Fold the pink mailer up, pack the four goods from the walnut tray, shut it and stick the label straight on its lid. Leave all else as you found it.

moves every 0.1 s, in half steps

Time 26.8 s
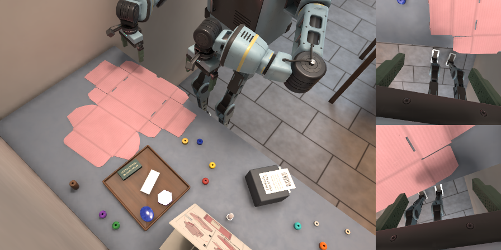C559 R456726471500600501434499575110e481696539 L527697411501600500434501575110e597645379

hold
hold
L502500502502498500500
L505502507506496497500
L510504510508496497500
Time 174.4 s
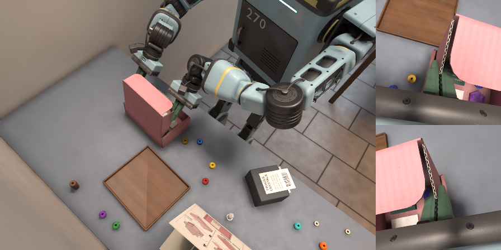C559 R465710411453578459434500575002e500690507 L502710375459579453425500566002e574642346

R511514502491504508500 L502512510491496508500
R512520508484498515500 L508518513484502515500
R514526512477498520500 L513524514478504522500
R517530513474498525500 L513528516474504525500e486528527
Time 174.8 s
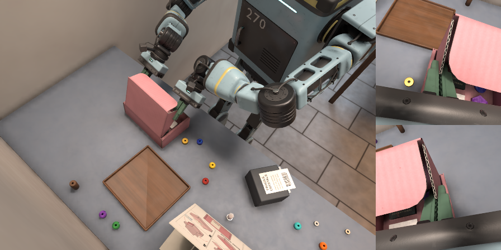C559 R467713414442563448434501575002e506695515 L504714378448563443425498566002e572647350

R514530512476498525500 L513528514474502523500e483530531
R512530510476498525500 L510528512474502523500e484536535
R512530510474496525500 L510530512474502525500e487542539
R510530508474496527500 L510530510472502525500
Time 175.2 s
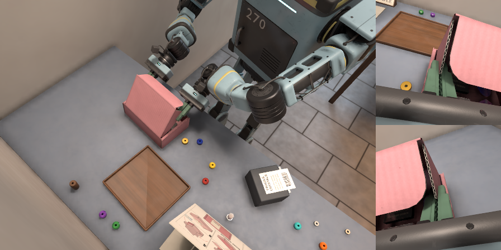C559 R470719416433538436432502573002e519701526 L507719380437539433426497567002e568654357

R509530506474498527500 L508530509472502523500
R509526506480498522500 L505526507477502520500
R507520505485498517500 L505520505482500515500e508548523
R506512501491498508500 L503512504489500508500e512536510
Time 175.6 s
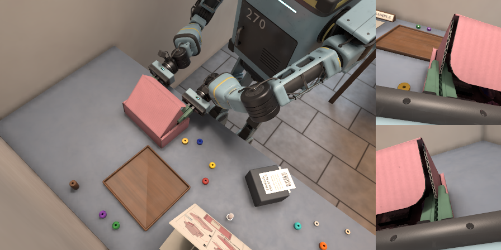C559 R471724418429517432431502572002e536708527 L508724382432518429427497569002e568664365

hold
R504502497
hold
L500502500498500500540
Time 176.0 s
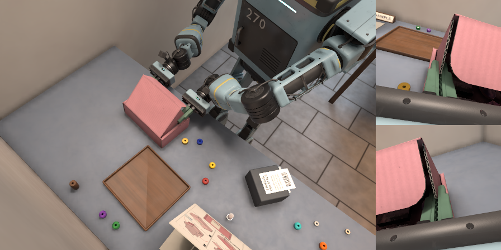C559 R471724418429517432431503573002e538709527 L508724382432518429427497569003e569666365

L500502500500500500540
L500500500500500500540
L500500500500500500540
L500500500498500500540
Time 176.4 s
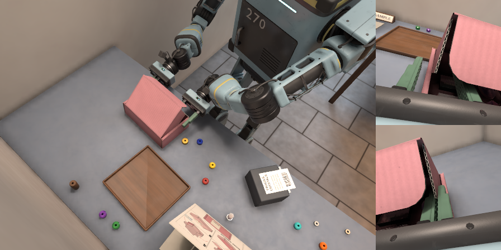C559 R471724417429517432431503572002e538708527 L508724382432517429428497569053e569666365

L500500500500500500540
L500500500500500498528
hold
hold
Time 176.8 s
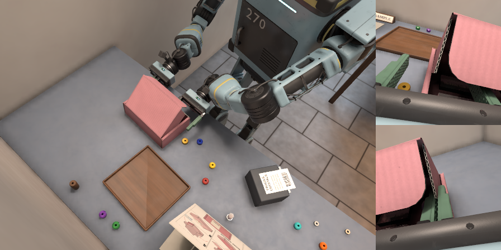C559 R471724417429517432431503572002e538709527 L508724382432518429428498569096e569666365

L512498512
L527494528e512520500
L539488546500504488500
L545484559499512474500
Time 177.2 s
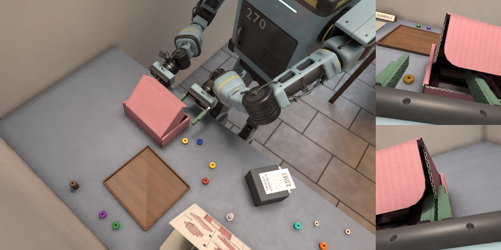C559 R471724417429517432431503572002e538708527 L514722389431522431429502571096e570669365

L531476561497522458500
L513470552496528444500
L491462538495534438500e478420478
L474456527495538438500
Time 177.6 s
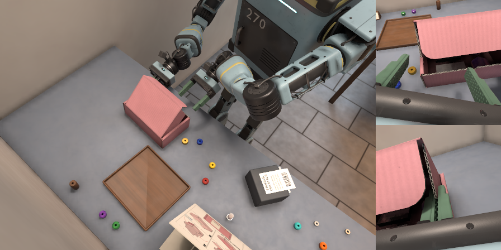C559 R471724417429517431431503572002e538708527 L515715400432549446455530584096e567658362

L461454519497540440500
L453460512500544443500
L452468504504548444500
L455476500507548446500e510430474
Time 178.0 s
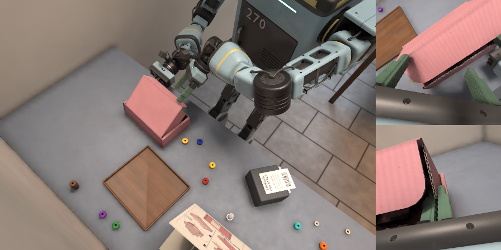C559 R471724417429517431431503572002e538709527 L506707402445577468500539592096e567639355

L459484499509548448500
L465494500509548450500
L471502499509546450500
L478508500509546450500
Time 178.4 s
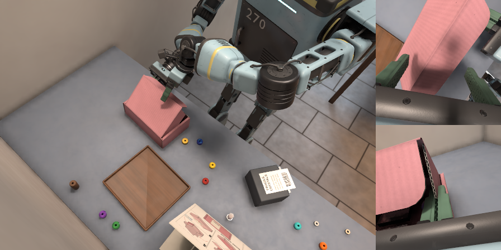C559 R471724417429517432431503572002e538709527 L498706401470595489544524587096e567631354

L484514503510544452500
L488520502509538458500
L492524501507528468500
L498526500502520479500
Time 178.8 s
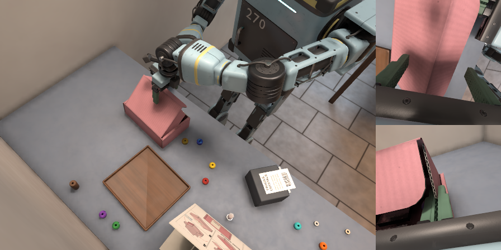C559 R471724417429517431431503572002e538709527 L496710402495600499567504574096e562637362

L500520500500510490500
L500510498499504496500
hold
hold
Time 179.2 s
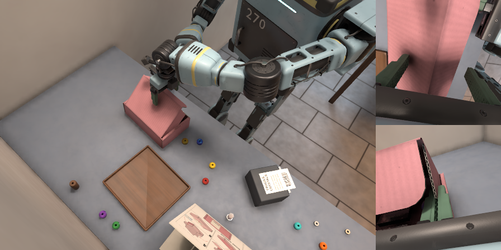C559 R471724417429517431431503572002e538709527 L496712402500600500571500571096e561639365

L493502493500498500463
L487502484
L485502482
L487502484
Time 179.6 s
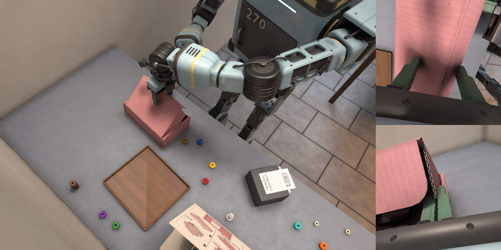C559 R471724417429517431431503572002e538709527 L493713399500600500570500571062e561640366

L492502491
R498502500
hold
R498502500500500500500
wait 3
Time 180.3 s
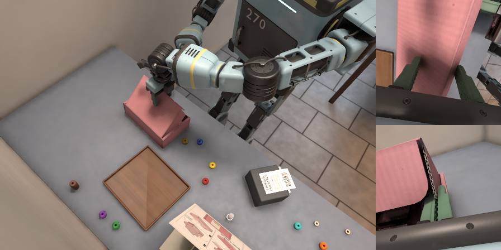C559 R471724417429517431431502572002e538709527 L493713398500600500570500571059e560640366

hold
L498502498
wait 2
L498500500
hold
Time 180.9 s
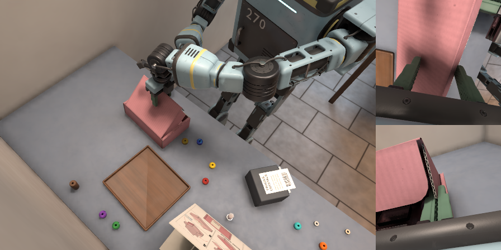C559 R471724417429517431431502572002e538709527 L492713398500600500570500571059e560640366

hold
R500502500500500498523
hold
R500500500500500500500
R498498500
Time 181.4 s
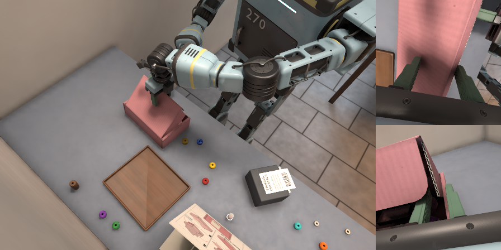C559 R471724417429517431431503572025e538709527 L492713398500600500570500571059e560640366

R503498504
R522494522
R540492540
R549490546
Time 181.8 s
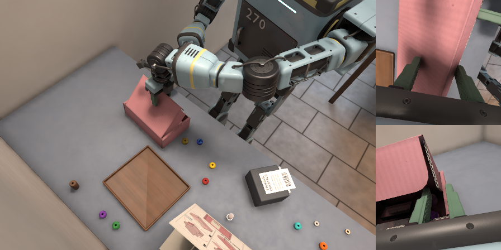C559 R476723422429517431431502572025e541708532 L492713398500600500570500571059e560640366

R546488543e531486547
R529488527e514488532 L503506504497500505500
R512486512e503492516 L505514505492500510500
R508482509 L507520507486500515500
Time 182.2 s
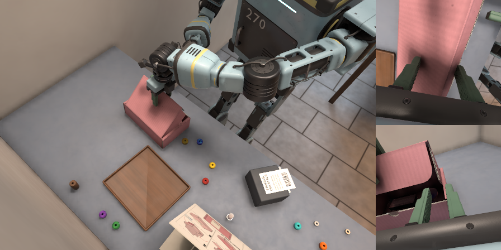C559 R483720428429517431431503572025e545705539 L493714398497600497570505571059e561640366

R510478510 L510524508483500517500
R512476512 L510528508481500518500e498490500
R512474512 L508528509481500520500
R512474512 L507526507481500520500
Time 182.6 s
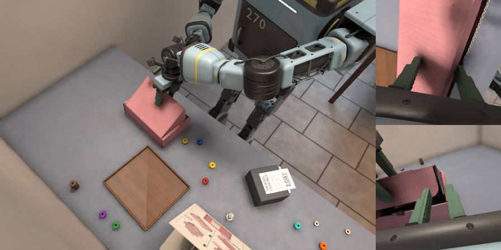C559 R485715431429517431431503572025e545703543 L494719400482597482568525569059e561638365

R510476510 L505526505483500517500
R507480507 L503522504486500513500
R505486505 L503516504490500510500
hold
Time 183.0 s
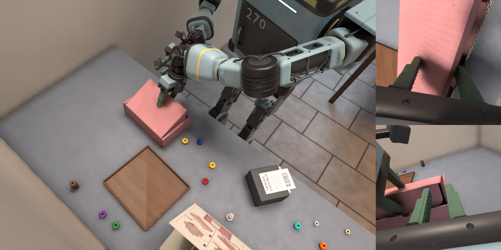C559 R487711433429517431431503572025e544702545 L495723401472592471564540565059e560638368

L500504502
R500500500
hold
hold
L502504502502500500537
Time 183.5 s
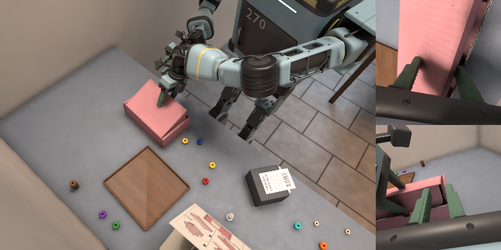C559 R487711433429517431431503572025e544702545 L495723401471591471564541565059e560638368

L507508507
L512512512500500500500
L513514514498500500500
L513518514496500501500
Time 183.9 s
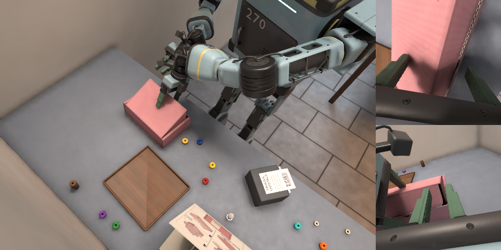C559 R487711433429517431431503572025e544702545 L498726403471591470564542565097e559640368

L512522512498500500500
L508524509
L505524503
L504524501
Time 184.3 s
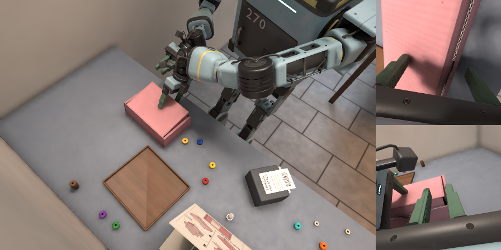C559 R487711433429517431431503572025e544702545 L499730405470590469563543564096e559643370

L502524502e499510506
L502524502
L500520500
L500516500e506520499
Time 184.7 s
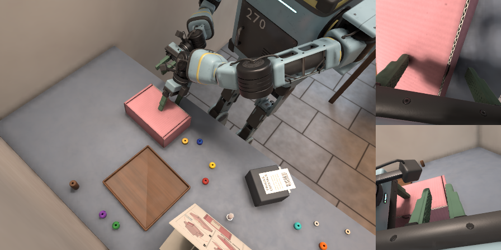C559 R487711433429517431431503572025e544702545 L499735405470590469563543564096e559645371

R500500500 L500510500
hold
L500506500
hold
L502502500
L505482503
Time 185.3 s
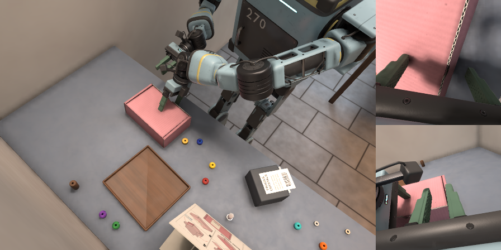C559 R487711433429517431431503572025e544702545 L499735405470590469563543564097e559646371

L513456506504502499500
L530438497509510505500
L549438481514520510500
L566460460521532517500
